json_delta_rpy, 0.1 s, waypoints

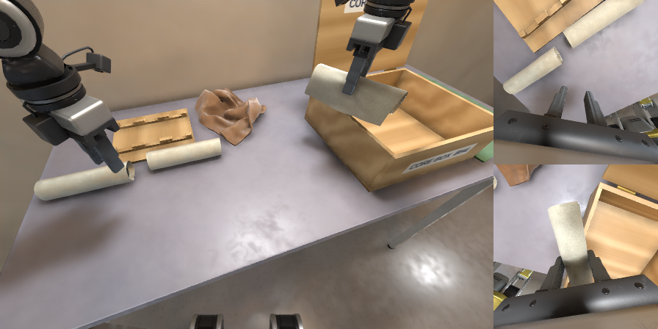R 529 -226 188, 0 0 -100, 76 -66 0, 43. L 361 245 132, 0 0 -100, -45 -89 0, 33. Base. Head 0 49. Camera 119 0 397, 66 0 -75, 0 -100 0

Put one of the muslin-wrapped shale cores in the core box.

{"right": {"position": {"x": 9.3, "y": -44.5, "z": -0.4}, "rotation": {"roll": -0.4, "pitch": 0.0, "yaw": -10.6}, "grip": 0.32}, "left": {"position": {"x": -0.3, "y": 0.2, "z": 0.0}}, "head": {"pan": -0.3, "tilt": -0.1}}
